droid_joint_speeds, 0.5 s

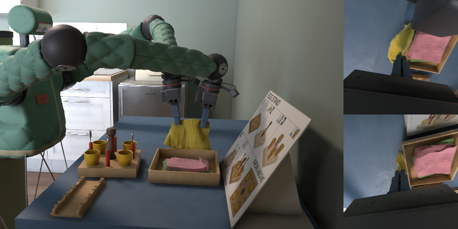R joints 113 30 -113 83 -63 87 39, 864 -142 132, -15 1 -99, 14 -99 -3, 3. L joints 120 9 -114 93 111 -68 83, 770 -155 139, 15 -2 -99, 14 -99 4, 3. Torso joints 462. Base. Camera 993 -1277 419, -21 95 -22, 98 22 2

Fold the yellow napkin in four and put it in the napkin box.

[-0.05, 0.14, 0.02, 0.01, 0.01, -0.05, -0.12, 0.96, -0.05, -0.13, 0.00, -0.12, 0.00, 0.03, 0.02, 1.00, -0.002, 0.000, 0.000, 0.000]
